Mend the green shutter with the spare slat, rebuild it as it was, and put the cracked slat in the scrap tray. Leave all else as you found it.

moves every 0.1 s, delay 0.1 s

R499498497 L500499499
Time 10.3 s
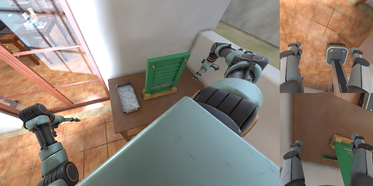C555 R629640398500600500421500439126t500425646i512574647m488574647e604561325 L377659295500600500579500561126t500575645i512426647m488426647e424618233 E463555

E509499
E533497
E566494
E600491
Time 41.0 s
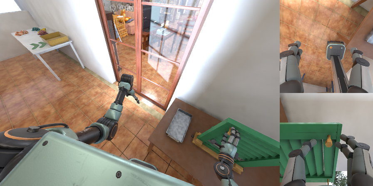C550 R638648296562500578496400503077t500453650i512553650m488542652e585615180 L479660367500600500596500471126t500575645i512426647m488426647e456619293 E517550

Ri500508497m500515495
Rt500495498i500505498
R498498498t500503500i500499499m500498499
R496498495t500513500i500488500m500488500
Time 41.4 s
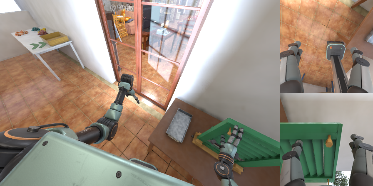C550 R638648296562500578496400503126t500426646i512572647m488572647e584615179 L479660367500600500596500471126t500575645i512426647m488426647e456619293 E517550

R492499490t500512500m500488500
R488499485t500511499i500489499m500489499
R486499482t500507499i500490499m500489499
R487498484t500505500i500489500m500488500
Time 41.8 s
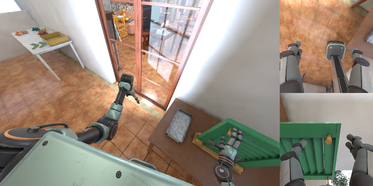C550 R635648292562500578496400503104t500439646i512560647m488560647e583613176 L479660367500600500596500471126t500575645i512426647m488426647e456619293 E517550

R490499488t500505500i500488500m500487500
R494499494t500506500i500487500m500487500
R498499498t500508500i500488500m500488500
Rt500509500i500489500m500495500
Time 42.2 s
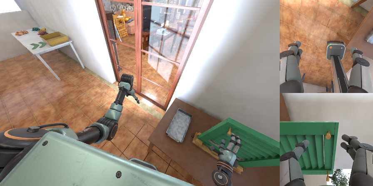C550 R632648288562500578496400503083t500445646i512546646m488545646e581611173 L479660367500600500596500471126t500575645i512426647m488426647e456619293 E517550

Rt500509500i500495500m500495500
Rt500509500i500496500m500496500
Rt500509500 B500499499
Rt500499500i500497500 B499493495
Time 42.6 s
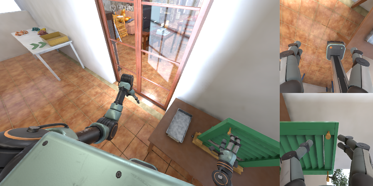C550 R632648287562500578496400503064t500456646i512537647m488537646e581611172 L479660367500600500596500471126t500575645i512426647m488426647e456619293 E517550

Rt500505499i500493499m500493499 B496482487
Rt500504500i500499500m500499500 B493469477
Rt500508499i500496500m500496500 B491458468
Rt500502500i500503500m500502500 B489449461
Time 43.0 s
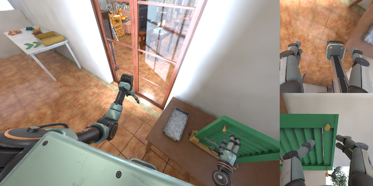C550 R633647287562500578495400504054t500461645i512532646m488533646e584611170 L480661366501600499596499471126t500575645i512426647m488426647e459619291 E517550

Rm500502500 B487441456
Ri500503500 B485436452
B484435451
B484435451
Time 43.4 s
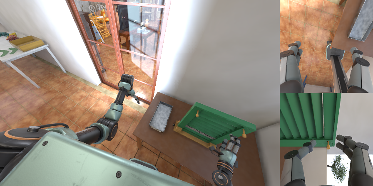C550 R631648287562500578496400503053t500464645i512535646m488534646e581611172 L479660367500600500596500471126t500575645i512426647m488426647e456620293 E517550

B485437452
B487444457
B489451461
B491461470
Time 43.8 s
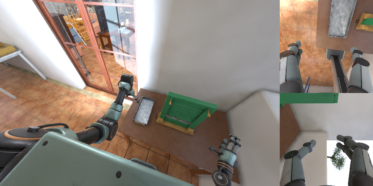C550 R631648287562500578496400503054t500464645i512535646m488535646e580611172 L478660367499600500596501471126t500575645i512426647m488426647e455620293 E517550

B494472478
B497484488
hold
hold
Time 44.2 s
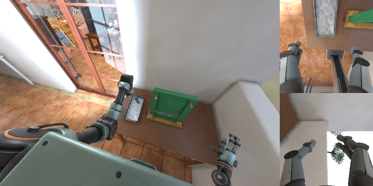C550 R630648288562500578496400503054t500464645i512535646m488535646e579612173 L478660368499600500596501471126t500575645i512426647m488426647e454619295 E517550

hold
hold
hold
hold
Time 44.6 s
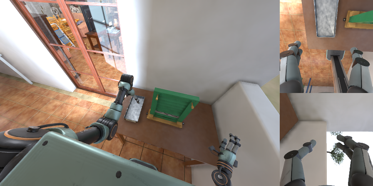C550 R632648287562500578496400503054t500464645i512535646m488535646e582611172 L479661367500600500596500471126t500575645i512426647m488426647e457619293 E517550

hold
hold
hold
hold
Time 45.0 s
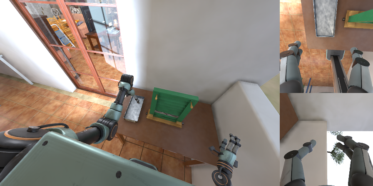C550 R632648287562500578496400503054t500464645i512535646m488535646e581611173 L479660367500600500596500471126t500575645i512426647m488426647e456620293 E517550

R497496504498499503500 L503497501501503498500t500497500i500504500m500504500
R495493509496498506500 L508494502501506497500t500488500i500512500m500512500
R492490515494496508500 L513490504502509495500t500488500i500512500m500512500
R490489520493495510500 L515488506503511494500t500490500i500511500m500511500
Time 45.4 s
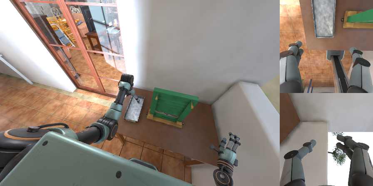C550 R631647289561505579500400506054t500464645i512535646m488535646e583611172 L481659368502600501594498467122t500571646i512431647m488431647e457619294 E517550

R488487523493494512500 L516487508503513493500t500493500i500511500m500511500
R487488523493494512500 L516487507503513493500t500494500i500511500m500511500
R486488524492494512500 L516487506503514493500t500494500i500511500m500511500
R486489524492494512500 L517486506503514493500t500494500i500511500m500511500
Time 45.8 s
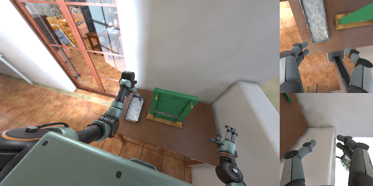C550 R626643299553522582515402516054t500464645i512535646m488535646e590609174 L488655371511599503587492451096t500559646i512446647m488446647e458618296 E517550

R485489525491493513500 L518485507503514492500t500493500i500511500m500511500
R485490526491492514500 L519485506503514492500t500492500i500511500m500511500
R483489528490492514500 L519483507503516492500t500491500i500505500m500505500
R483488529490491514500 L520482507503516491500t500491500i500505500m500505500
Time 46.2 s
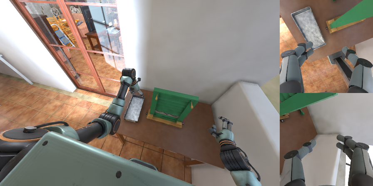C550 R620639310539540583530409530054t500464645i512535646m488535646e598609182 L496649374522597504574486434075t500551646i512459647m488459647e460615299 E517550

R482488530490490515500 L520482507503516491500t500491500i500504500m500504500
R483489529490490515500 L520483505504516491500t500491500
R484489528490490514500 L521483505504517491500t500498499i500505499m500505499
R485489527490490514500 L520483505504517491500t500499500i500501500m500501500
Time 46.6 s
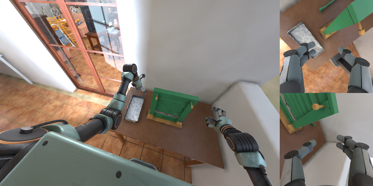C550 R613635322519558579542422547054t500464645i512535646m488535646e602613197 L505642377535594502554482418059t500540646i512464647m488464647e461611303 E517550

R485489527490490514500 L520483505504516491500t500495499i500504499m500504499
R485490527491490514500 L520484504504515491500t500487498i500508499m500508499
R486490526491490514500 L520484504504516491500t500498500i500499500m500499500
R487491525491490513500 L519486503504516491500
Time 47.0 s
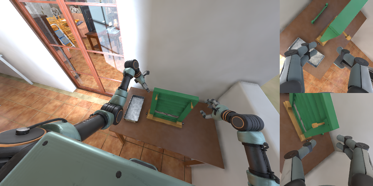C550 R607632333495570571548439563054t500464645i512535646m488535646e601617217 L514635379546589497531481407048t500534645i512468646m488468646e463606308 E517550

R487491525490490513500 L520486503505516491500
R487492524490489513500 L521488501505515490500
R487494523491490513500 L520490500505515490500
R486496522491490513500 L520494498505515491500
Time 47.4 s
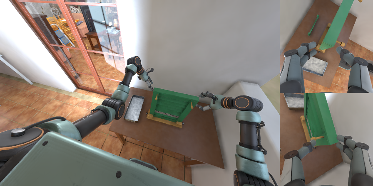C550 R601629344471576558547458578054t500464645i512535646m488535646e599616239 L523630380556582491506485401053t500536646i512465646m488465646e466601312 E517550

R485498521491490513500 L520496496506515491500
R485501520490490513500 L519503491506515490500
R484505519490490513500 L517510489505514490500
R483509516491491513500 L512513489504511493500
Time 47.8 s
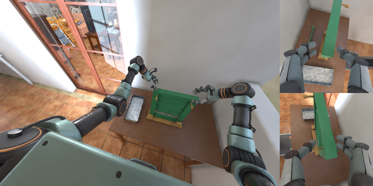C550 R595628353449575542541478589054t500464645i512535646m488535646e596609258 L532629379564575484483494402054t500536646i512465646m488465646e468598314 E517550

R482512514491491512500 L508511491503508495500
R486512509492493509500 L503506494502504497500
R489509506495496507500
R493505501497498504500 L499499498
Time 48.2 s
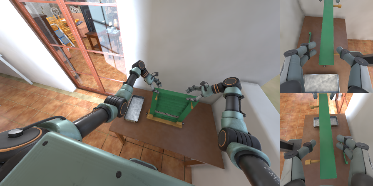C550 R588633359432569525531496595054t500464645i512535646m488535646e593598272 L536634375567571479471500404054t500536646i512465646m488465646e469598312 E517550

hold
R499499498
hold
hold
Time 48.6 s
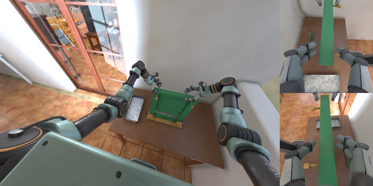C550 R587634359429567522529500596054t500464645i512535646m488535646e592595275 L537634375568571479471500404054t500536646i512465646m488465646e469598312 E517550

hold
L499498498
hold
L498498497
L498498498
